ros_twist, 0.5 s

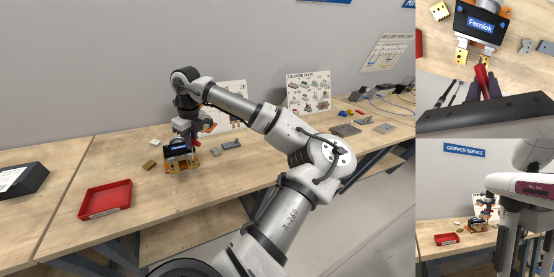R 633 -131 1054, 0 0 -100, 44 -90 0, 17. Base. Camera 249 -34 1384, 73 -31 -61, -39 -92 0

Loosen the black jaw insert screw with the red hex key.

twist: {linear: {x: 0.008, y: -0.023, z: 0.055}, angular: {x: -0.01, y: 0.00, z: -0.18}}
gripper: {position: 0.000}
cmd_vel: {linear: {x: 0.000, y: 0.000}, angular: {z: 0.000}}
